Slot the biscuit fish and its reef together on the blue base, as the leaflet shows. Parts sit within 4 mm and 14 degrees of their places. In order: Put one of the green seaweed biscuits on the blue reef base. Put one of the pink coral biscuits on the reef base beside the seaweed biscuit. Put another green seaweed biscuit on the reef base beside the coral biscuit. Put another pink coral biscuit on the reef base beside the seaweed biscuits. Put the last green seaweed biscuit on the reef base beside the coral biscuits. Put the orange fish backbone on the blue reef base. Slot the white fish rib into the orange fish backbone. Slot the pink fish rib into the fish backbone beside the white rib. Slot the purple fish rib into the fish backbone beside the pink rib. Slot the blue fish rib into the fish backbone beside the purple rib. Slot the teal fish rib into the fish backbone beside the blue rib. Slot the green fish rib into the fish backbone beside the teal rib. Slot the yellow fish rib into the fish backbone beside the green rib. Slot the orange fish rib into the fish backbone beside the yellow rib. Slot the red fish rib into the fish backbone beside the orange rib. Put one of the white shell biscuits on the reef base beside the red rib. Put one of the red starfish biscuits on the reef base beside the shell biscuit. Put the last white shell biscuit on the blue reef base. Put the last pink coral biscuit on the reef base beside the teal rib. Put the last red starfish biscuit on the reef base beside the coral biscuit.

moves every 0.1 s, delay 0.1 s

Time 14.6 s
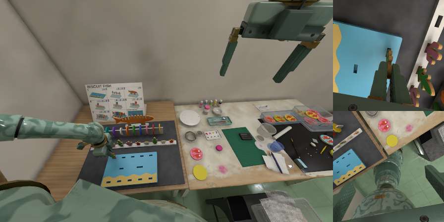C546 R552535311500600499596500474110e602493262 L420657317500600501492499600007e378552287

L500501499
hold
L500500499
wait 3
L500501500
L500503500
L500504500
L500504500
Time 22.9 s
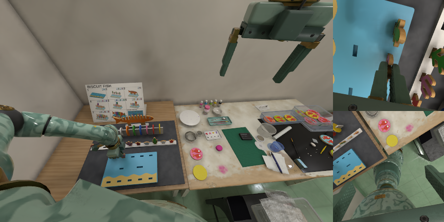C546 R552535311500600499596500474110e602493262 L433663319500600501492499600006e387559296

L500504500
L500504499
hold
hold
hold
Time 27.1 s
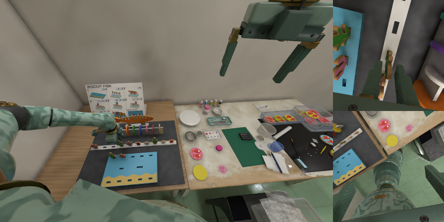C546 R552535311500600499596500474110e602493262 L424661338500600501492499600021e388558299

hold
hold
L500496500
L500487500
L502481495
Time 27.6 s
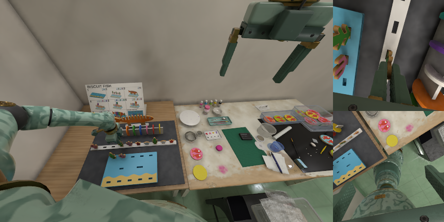C546 R552535311500600499596500474110e602493262 L424660338499600501492499600007e388558298

L506482484
L515487478
L531493479499500500500e507499508
L543498481
L544499480
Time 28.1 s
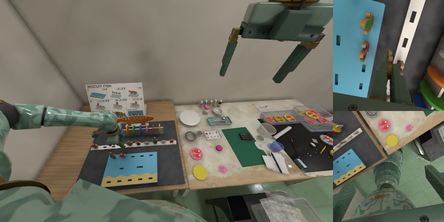C545 R552535311500600499596500474110e602493262 L435653330500600501492499600007e386554297

L535502476
L521506477
L509509482
L503505491
hold
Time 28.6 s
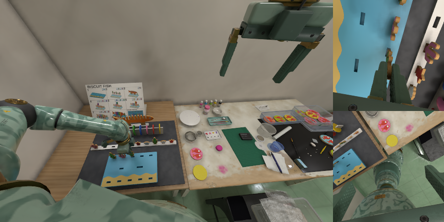C546 R552535311500600499596500474110e602493262 L447656320500600501492499600007e392559302

L500500500
hold
hold
hold
L500501501
L500503501
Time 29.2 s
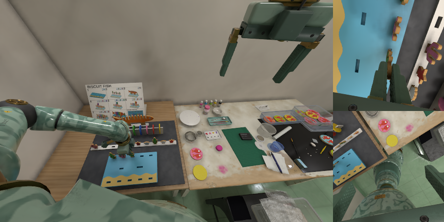C546 R552535311500600499596500474110e602493262 L447656320500600501492499600007e392559302

L500504500
L500504499
L500504499
L500504500
L500504500
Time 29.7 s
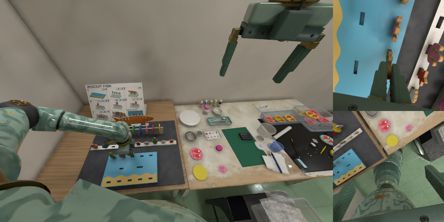C546 R552535311500600499596500474110e602493262 L447658320500600501492499600007e393560302

L500504500
L500504499
hold
hold
hold
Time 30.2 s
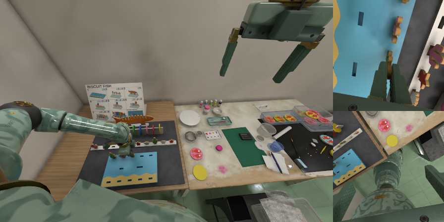C546 R552535311500600499596500474110e602493262 L447660320500600501492499600007e394561302

hold
hold
hold
L500500500
hold
L500500500500500500514
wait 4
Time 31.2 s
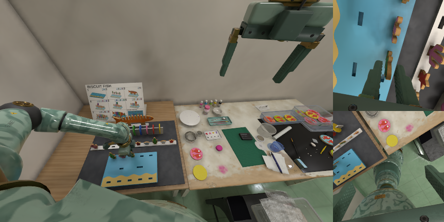C546 R552535311500600499596500474110e602493262 L447660320500600501492499600021e394561302

hold
L500497500
L500492499
L500486499
L500482500
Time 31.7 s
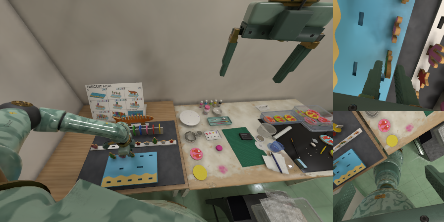C546 R552535311500600499596500474110e602493262 L447659320500600501492499600021e393560302

L498481504
L494482512
L490491523
L483506537
L482518541
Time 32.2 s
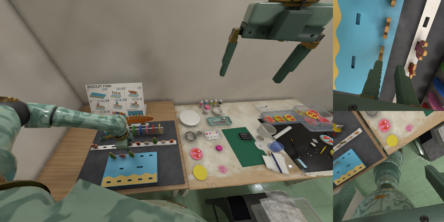C546 R552535311500600499596500474110e602493262 L445650325500600501492499600021e390556301

L486522533
L491519520
L496510507
L499502501
hold
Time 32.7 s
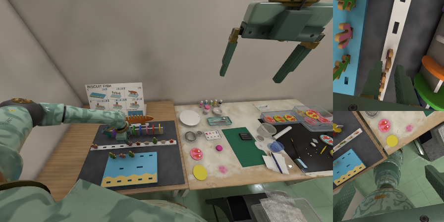C546 R552535311500600499596500474110e602493262 L438659339500600500492500600021e395560304

hold
L501512500
L501522500500500501500
L500518500
L500508500
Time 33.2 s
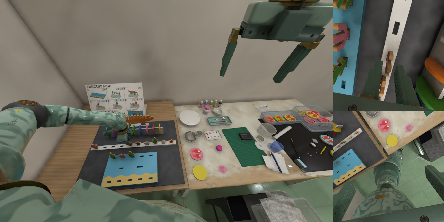C546 R552535311500600499596500474110e602493262 L438663339499600500492499600021e397562305

L500502500
hold
L500500500501500500486
hold
hold
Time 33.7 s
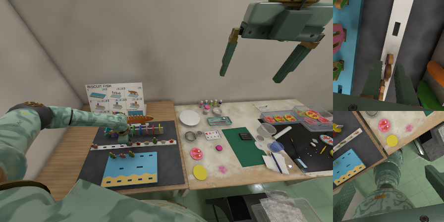C546 R552535311500600499596500474110e602493262 L438666340499600501492499600021e398564305

hold
L500498500
L500490500
L501481498
L504480488
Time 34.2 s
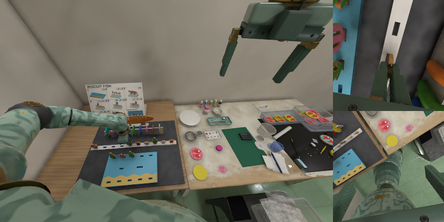C546 R552535311500600499596500474110e602493262 L438665339499600501492499600006e397563305

L511485478
L527492478e506497506
L542497481499500500500
L544499480
L538500477
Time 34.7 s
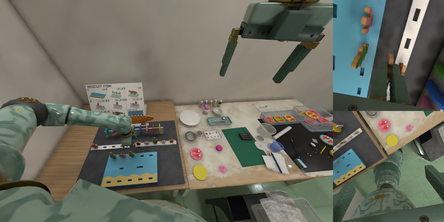C545 R552535311500600499596500474110e602493262 L447658332499600502492498600006e398561307

L525505477
L512509480
L504507488
hold
hold
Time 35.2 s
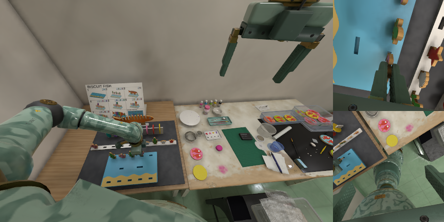C546 R552535311500600499596500474110e602493262 L461661321499600501492499600006e405565309

hold
hold
L499500500
L499501501
L500503500
L500504500
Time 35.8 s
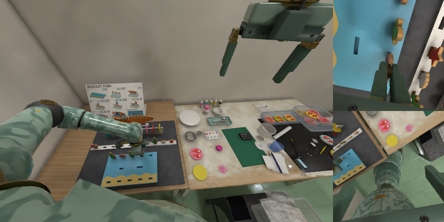C546 R552535311500600499596500474110e602493262 L461662321499600501492499600006e404565309

L500504500
L500504499
L500504499
L500504500
L500504500
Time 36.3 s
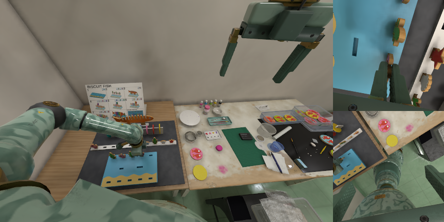C546 R552535311500600499596500474110e602493262 L461664321499600501492499600006e405567309

L500504500
hold
hold
hold
L500500499500500500515
hold
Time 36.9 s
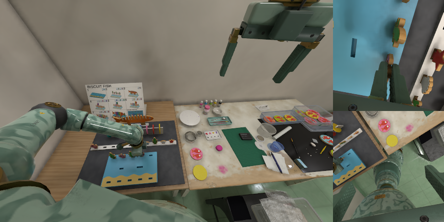C546 R552535311500600499596500474110e602493262 L461665321499600501492499600006e406567309

hold
hold
hold
hold
L500493500
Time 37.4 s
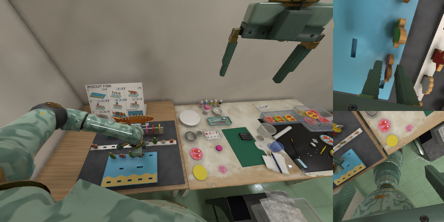C546 R552535311500600499596500474110e602493262 L461665321499600501492499600021e406567309

L500482500
L503475504
L509475511
L518480520
L526486529
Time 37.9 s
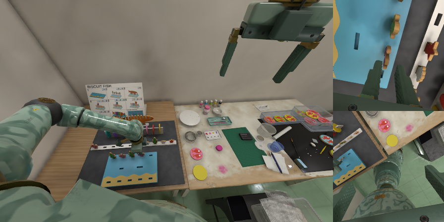C546 R552535311500600499596500474110e602493262 L463657323499600501492499600021e405563310

L531490534
L532491536
L526495529e530498512
L517502519
L509505510
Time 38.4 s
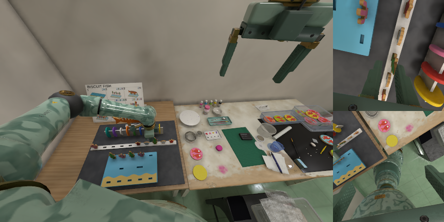C546 R552535311500600499596500474110e602493262 L478651340499600500492500600021e420562317

L503503503
hold
hold
L501507501
L501514502
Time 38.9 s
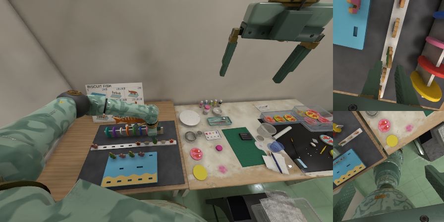C546 R552535311500600499596500474110e602493262 L480653343499600501492499600021e423563318

L501517501
L500516500
L500511500
L500506499
hold
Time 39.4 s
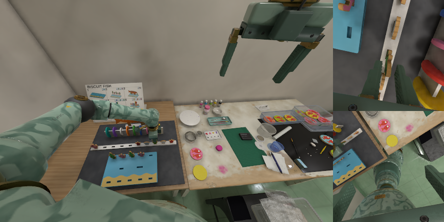C546 R552535311500600499596500474110e602493262 L480661344499600500492499600021e426567317

hold
hold
L500499500500500499486
hold
hold
hold
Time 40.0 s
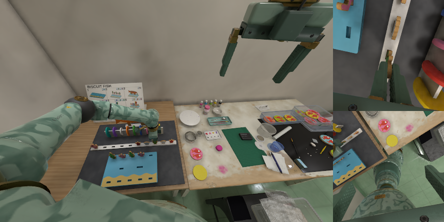C546 R552535311500600499596500474110e602493262 L480661344500600501492499600006e426568317

L500495500
L499486499
L498480495
L496482488
L495488479
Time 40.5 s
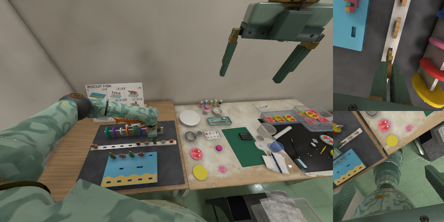C546 R552535311500600499596500474110e602493262 L480655342500600501492499600007e424565317

L493495472
L492499468
L491500467
L492503471
L495508479
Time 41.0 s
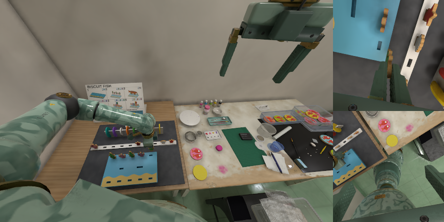C546 R552535311500600499596500474110e602493262 L476653327500600501492499600007e416563315

L497509488
hold
hold
hold
hold
L501500500500500501500
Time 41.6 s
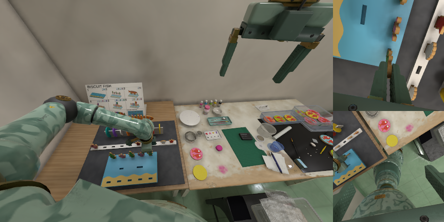C546 R552535311500600499596500474110e602493262 L475656323500600501492499600007e414565314

L502501500
L501502500
L500504500
L500505499
L500504499
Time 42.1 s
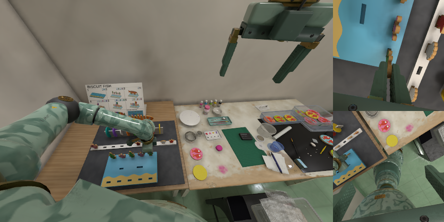C546 R552535311500600499596500474110e602493262 L476658323499600501492499600007e415566314

L500504500
L500504500
L500504500
L500503499
hold
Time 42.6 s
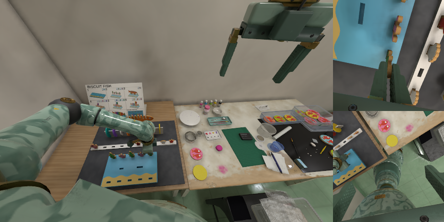C546 R552535311500600499596500474110e602493262 L476660323499600501492499600007e416567314

hold
L500501500500500500514
hold
hold
hold
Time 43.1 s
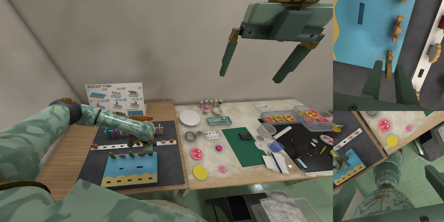C546 R552535311500600499596500474110e602493262 L476660323499600501492499600021e416567314

hold
hold
L500496499
L500491499
L500486500e498488504
L500482500e497487504
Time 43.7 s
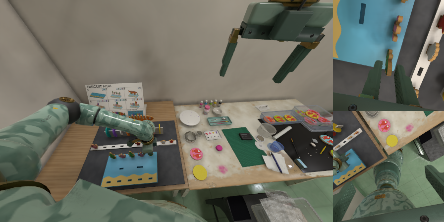C546 R552535311500600499596500474110e602493262 L476658322499600501492499600021e416566314

L496480505
L490479514
L483482526
L475489539
L471494546
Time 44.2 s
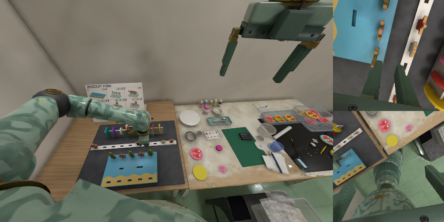C546 R552535311500600499596500474110e602493262 L470648331499600501492499600021e411559315

L469495548
L469495548
L469495547
L469495548501500500500
L470495548
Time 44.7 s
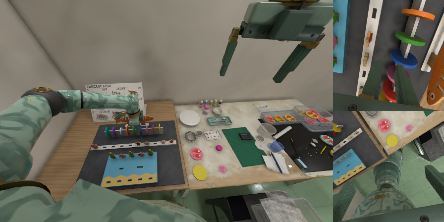C546 R552535311500600499596500474110e602493262 L453645356499600500492500600021e407556313

L470495548
L470495548
L474498541
L482504529
L490507516501501500500
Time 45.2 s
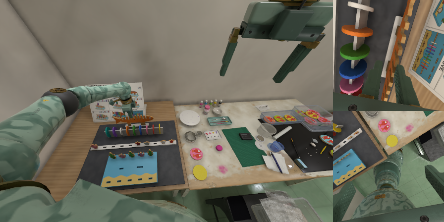C546 R552535311500600499596500474110e602493262 L438643380499600500492500600021e416560316

L496504506
hold
hold
L499510498
L498520496
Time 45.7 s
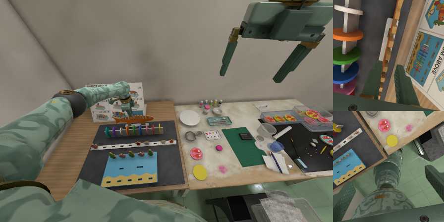C546 R552535311500600499596500474110e602493262 L436645383500600501493499600021e421562318

L499524497
L500522499
L500516500
L500508499
L500502499
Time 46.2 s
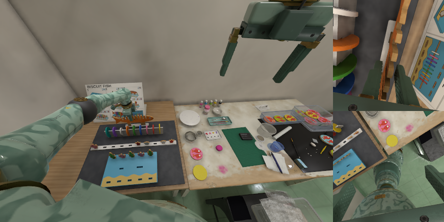C546 R552535311500600499596500474110e602493262 L435656382499600500493500600021e428569317

hold
L500500500
L500500500500499500487
hold
hold
